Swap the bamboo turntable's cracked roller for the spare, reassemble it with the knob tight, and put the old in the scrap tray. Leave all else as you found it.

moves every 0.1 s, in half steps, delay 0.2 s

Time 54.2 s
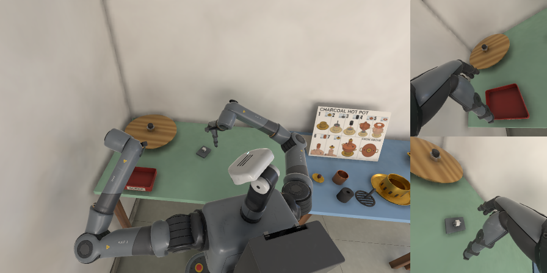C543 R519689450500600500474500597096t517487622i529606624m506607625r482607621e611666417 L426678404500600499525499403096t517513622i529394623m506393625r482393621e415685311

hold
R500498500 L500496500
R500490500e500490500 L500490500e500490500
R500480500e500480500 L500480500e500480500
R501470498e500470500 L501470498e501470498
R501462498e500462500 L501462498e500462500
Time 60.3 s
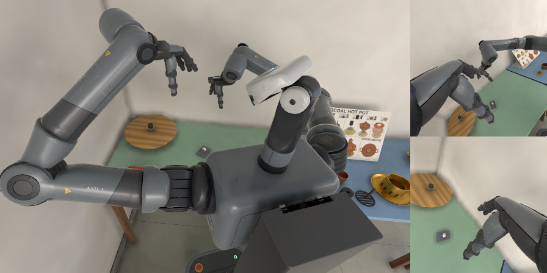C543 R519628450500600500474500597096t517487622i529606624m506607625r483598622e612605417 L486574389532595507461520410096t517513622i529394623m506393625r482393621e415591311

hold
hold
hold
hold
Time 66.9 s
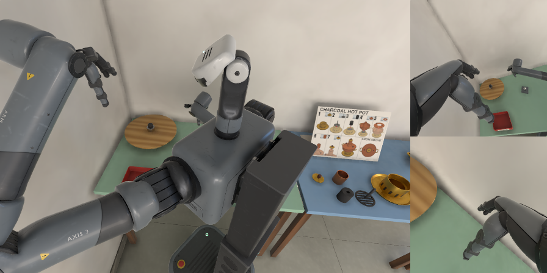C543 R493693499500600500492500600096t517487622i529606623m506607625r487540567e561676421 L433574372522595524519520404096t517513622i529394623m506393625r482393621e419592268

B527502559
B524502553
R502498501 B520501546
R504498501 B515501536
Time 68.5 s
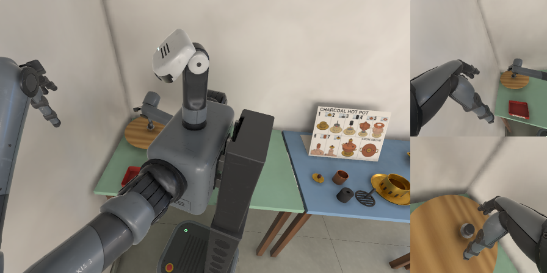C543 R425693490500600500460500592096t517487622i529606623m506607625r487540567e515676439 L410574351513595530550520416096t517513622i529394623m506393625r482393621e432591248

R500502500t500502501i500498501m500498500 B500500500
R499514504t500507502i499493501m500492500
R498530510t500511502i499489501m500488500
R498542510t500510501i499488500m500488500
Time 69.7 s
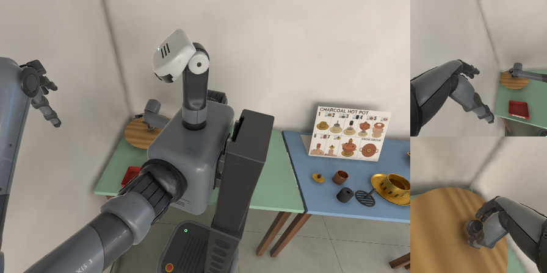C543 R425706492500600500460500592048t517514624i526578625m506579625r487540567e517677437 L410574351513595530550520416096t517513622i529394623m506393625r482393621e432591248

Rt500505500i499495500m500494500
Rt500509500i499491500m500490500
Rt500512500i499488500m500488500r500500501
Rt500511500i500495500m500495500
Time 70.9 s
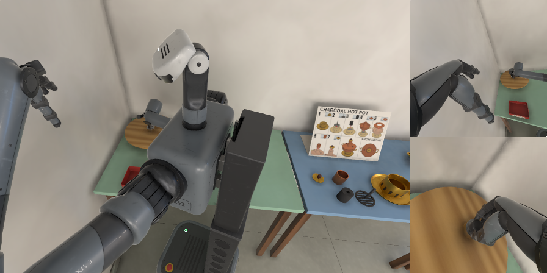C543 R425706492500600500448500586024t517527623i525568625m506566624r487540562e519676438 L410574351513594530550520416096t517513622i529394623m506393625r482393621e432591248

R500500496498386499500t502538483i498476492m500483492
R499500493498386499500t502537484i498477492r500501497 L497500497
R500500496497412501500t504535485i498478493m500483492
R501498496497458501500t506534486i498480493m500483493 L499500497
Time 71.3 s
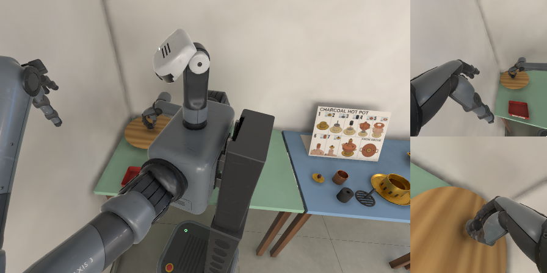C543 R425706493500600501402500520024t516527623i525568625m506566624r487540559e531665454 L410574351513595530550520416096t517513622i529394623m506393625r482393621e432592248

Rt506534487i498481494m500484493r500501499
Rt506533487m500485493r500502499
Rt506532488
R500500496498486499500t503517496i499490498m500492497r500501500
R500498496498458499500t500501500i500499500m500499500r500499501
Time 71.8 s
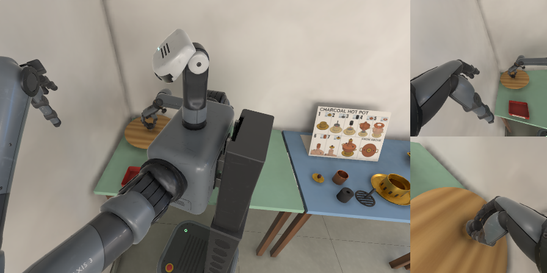C543 R425706493500600501400500491024t515526623i525568625m506566624r487542557e531657463 L410574351513595530550520416096t517513622i529394623m506393625r482393621e432592248

R500498496499440497500t500501500e465482527
R499500497501434498500
R501500498500450500500t503505499i500498499m500499499r500498510
R501498498498476499500t503513498i500495499m500496499r500498508
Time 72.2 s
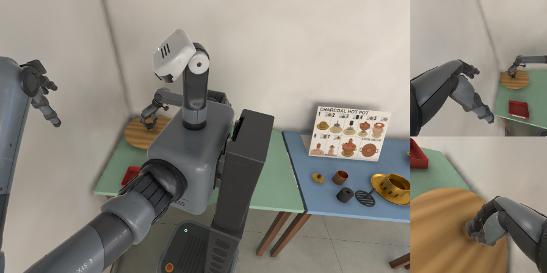C543 R425705492500600500406500465027t514524624i525568625m506567625r487542557e527654467 L410574351513595530550520416096t517513622i529394623m506393625r482393621e432592248

R501498498498494499500t503520495i499491498m500493497r500500504
Rt503524493i499489497m500490496r500500497
Rr500500497
Rt501511498i500494499m500495499r500499500
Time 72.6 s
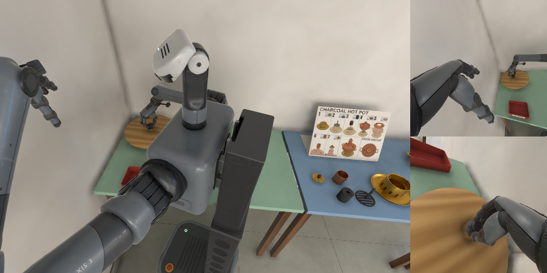C543 R425706492500600500417500445026t516524624i525568625m506567625r487540564e522652469 L410574351513595530550520416096t517513622i529394623m506393625r482393621e432592248

R501498498500504500500t500499500i500501500m500500501r500500503
Rt500498500m500501500
R500500500502506501500t501498500i500502500m500502500
R500500500503530499500t501498500i500502500m500502499
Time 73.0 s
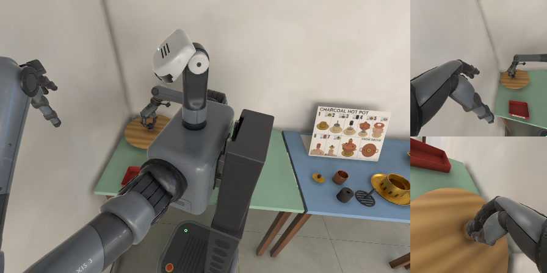C543 R425705492500600500416500446027t515524624i525568625m506567625r487540563e523652469 L410574351513595530550520416096t517513622i529394623m506393625r482393621e432591248

R500500500501570498500t501498500i500503500m500503500
R501500498500600500500t501495500i500505500m500506500r500500501e554532453
R501500498501610503500t501497500
R498498499503610503500r500500501e511566425
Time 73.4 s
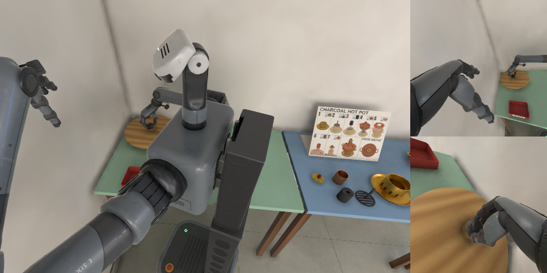C543 R425706492501600500405501468032t516521624i526571625m506569625r487540565e527654467 L410574351513595530550520416096t517513622i529394623m506393625r482393621e432591248

R498500499502610501500r500500501
R497500501502612501500t500501500
R497498501504612501500r500500501
R498500499503612499500
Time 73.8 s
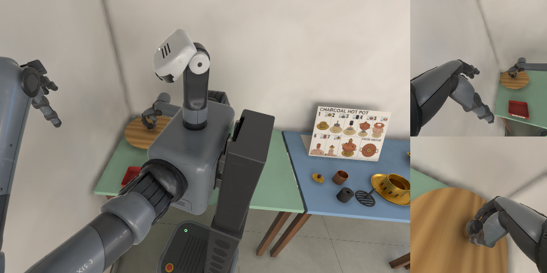C543 R425706492500600499412501547040t517518624i526575625m506575625r487540566e531667452 L410574351513595530550520416096t517513622i529394623m506393625r482393621e432591248

R500500500503612499500
R498500499503610499500
R498500499503610499500e389506470
R498500499501586498500
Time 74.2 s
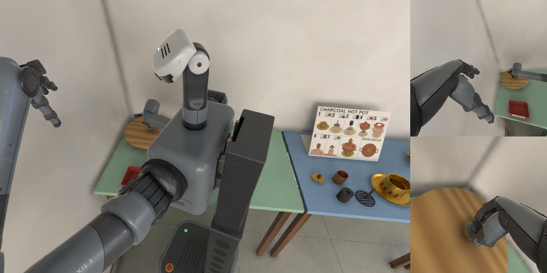C543 R425706493499600499475500597039t517519624i526575625m506575625r487540567e514677437 L410574351513595530550520416096t517513622i529394623m506393625r482393621e432591248

R499498497501544498500
R501500498
hold
hold
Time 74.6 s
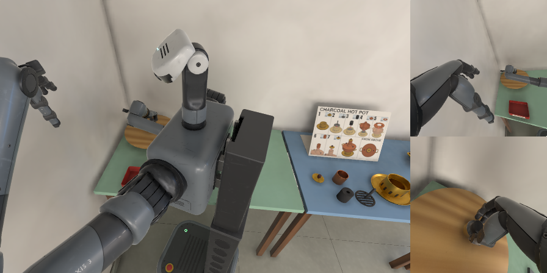C543 R425706492500600500534500594039t517519624i526575625m506575625r487540567e497678433 L409574351513595530550520416096t517513622i529394623m506393625r482393621e432591248

Rt500505500i499494500m500494500
hold
Rt500505500i499494500
Rt500505500i499495500m500495500
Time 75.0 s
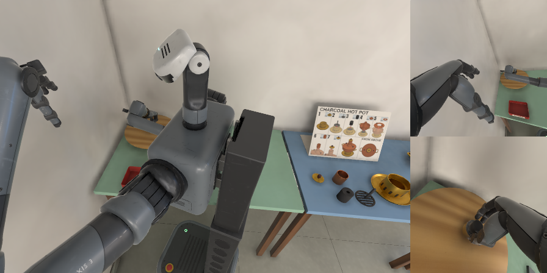C543 R425706492500600500534500594037t517520624i526574625m506574625r487540567e497678433 L410574351513595530550520416096t517513622i529394623m506393625r482393621e432592248

Rt500501500i500498500m500499500
Rt501508498i500495498m500496498r500500499
Rt501515496i499492497m500494497r500500497
Rt502520494i499490497m500491496
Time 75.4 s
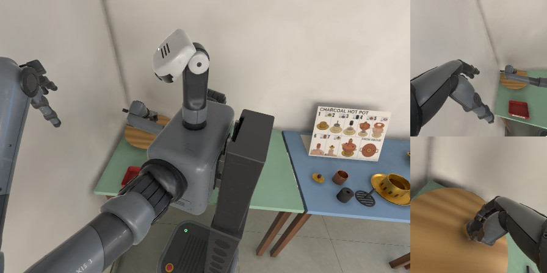C543 R425706492500600500534500594028t517524624i525569625m506568625r487540567e497678433 L410574351513595530550520416096t517513622i529394623m506393625r482393621e432592248

R502498501500476500500t502516496i499492498m500494498r500500497
R502498501500432500500t502513497r500500497
R502498501500400500500t501514496r500500497e602496530
R500498500500388500500t501516496i499491498m500493498r500500497
R500498500498386499500t501518495i499490498m500492498r500500497
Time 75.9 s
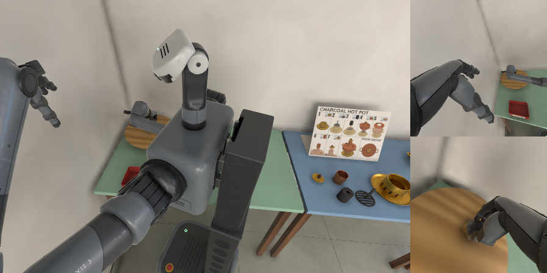C543 R425706492500600500512500599026t517525623i525568624m506567624r487540563e504678434 L409574351513594530550520416096t517513622i529394623m506393625r482393621e432592248

R500498500498386499500t501519495i499489498
R500498500499386502500m500492497r500501497e579446571
R500498500499388502500
R500498500497388501500
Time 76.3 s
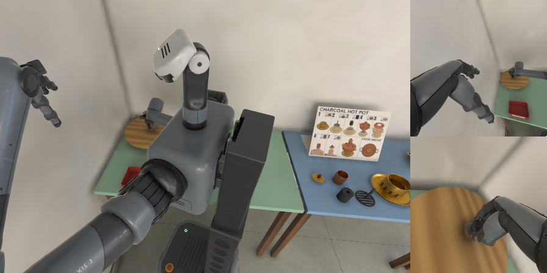C543 R425706492501600500435501576025t517525623i525568625m506567624r487540559e524673444 L410574351513594530550520416096t517513622i529394623m506393625r482393621e432592248

R500500500498388499500i499490497r500501499e507422585
R502500501498388499500
R502498501498388499500e446452558
R500496500497412501500
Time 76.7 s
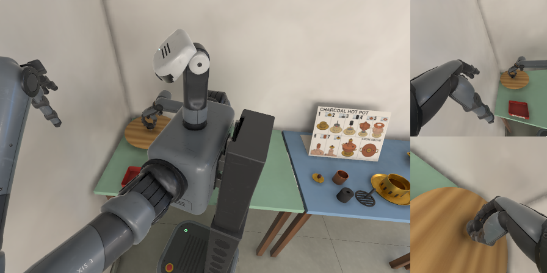C543 R425706492501600501400501503025t516525623i525567625m506566624r487542557e532658462 L410574351513595530550520416096t517513622i529394623m506393625r482393621e432592248

R498496499497454501500
hold
hold
Rt501516496i499491498m500494498r500501500
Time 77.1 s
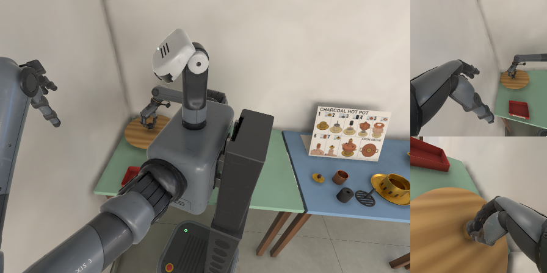C543 R425706492500600501416500445025t517525623i525567625m506566624r487542557e523651470 L410574351513595530550520416096t517513622i529394623m506393625r482393621e432592248

Rt501514497i499493499m500495499
Rt501510498i500495499m500497499
R500498500500502500500t500504499i500498499m500499499r500499500
R500498500500504500500t500500499i500500499m500500499r500499500
R500498500500504500500t500499500i500501500m500501500
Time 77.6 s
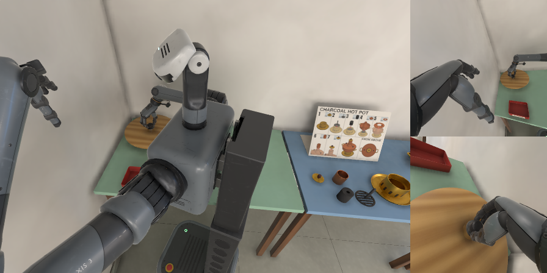C543 R425705492500600500417500445026t517525624i525568625m506567624r486543557e523651470 L410574351513595530550520416096t517513622i529394623m506393625r482393621e432592248

R500498500500512500500t500499500i500502500m500502500
R500500500500550500500t500498500i500503500m500503500
R503502499501588498500t500496500i501505500m500506500r500500502
R501500496502606501500t500496500r500499505e551540449
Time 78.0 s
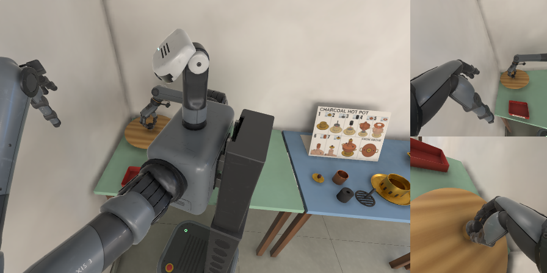C543 R425705492500600500414500449030t516522624i526569625m506568624r487542557e524651470 L410574351513595530550520416096t517513622i529394623m506393625r482393621e432592248

R499500497501610503500r500499505
R498500499501610503500t500499500r500499505
R498500499502612501500t501500500r500499505e469576416
R498500499503612499500r500499505
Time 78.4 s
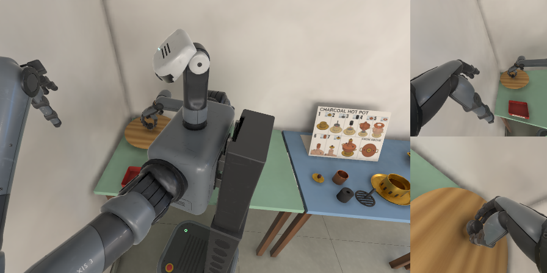C543 R425705492501600500402501518039t516518624i526574625m506574624r487541561e533659460 L410574351513595530550520416096t517513622i529394623m506393625r482393621e432591248

R500500500503612499500t500501500
R500502500503612499500
R500502500503612499500
R499500497503612499500e391518465
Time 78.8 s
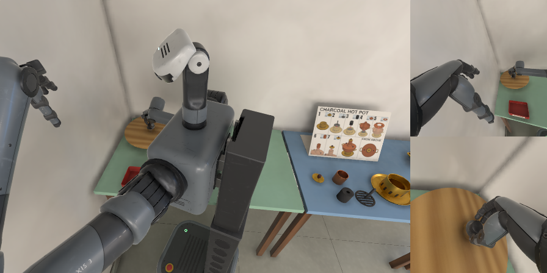C543 R425705492500600499447501585039t517518624i526574625m506574624r487540566e523673444 L410574351513595530550520416096t517513622i529394623m506393625r482393621e432591248

R499500497503604499500
R499500497501566498500
R499500497501524498500
hold
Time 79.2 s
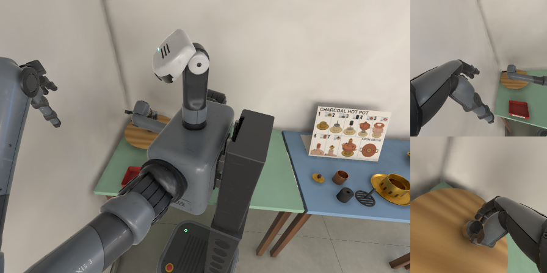C543 R425705493499600500524500597038t516519624i526574625m506574624r487540567e501678435 L410574351513595530550520416096t517513622i529394623m506393625r482393621e432592248

hold
Rt500503500i500497500m500498500
Rt500505500i500495500m500496500
Ri500495500
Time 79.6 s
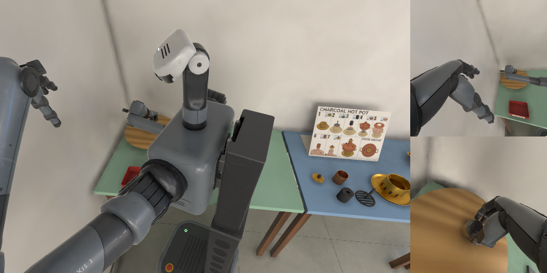C543 R425705492500600500534500594038t516519624i526574625m506574624r487540567e498677434 L410574351513595530550520416096t517513622i529394623m506393625r482393621e432591248

Rt500504500i500495500m500496500
Rt500504500i500495500m500496500
Rt500499500i500499500m500496500
Rt500503499i500498499m500499500
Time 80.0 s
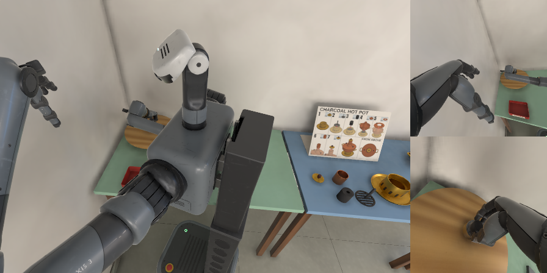C543 R425706492500600500534500594030t517523624i526569625m506570624r487540567e498677434 L410574351513595530550520416096t517513622i529394623m506393625r482393621e432592248

Rt501511498i500494499m500497499r500500498
Rt501515496i499492498m500496498r500500497
Rt501514497m500495498
R502500501500492500500t501514497i499492498m500494498r500500497
R502500501500454500500r500500497
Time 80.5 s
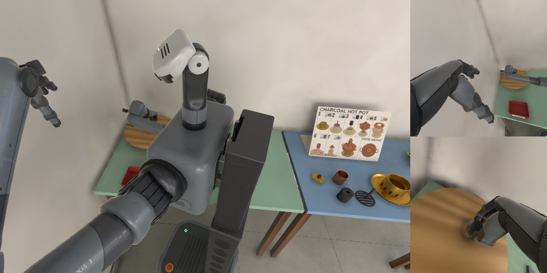C543 R425706492500600500534500594026t517525623i525568625m506568624r487540565e498677434 L410574351513595530550520416096t517513622i529394623m506393625r482393621e432592248

R502500501498412499500e591498526
R502500501498392499500t502515496i499491498r500500497
R500500500500388500500t502517496i499490498m500493498
R500500500500388500500t502519495i499489497r500500497e597462552
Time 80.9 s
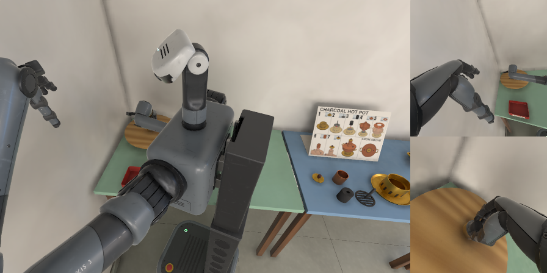C543 R425706492501600500492500600026t516525623i525568625m506567624r487540561e507677437 L410574351513594530550520416096t517513622i529394623m506393625r482393621e432592248

R500500500498388499500t502520495m500492498r500501498
R500500500497386501500r500501498
R502500501497386501500m500492497
R502500501497388501500
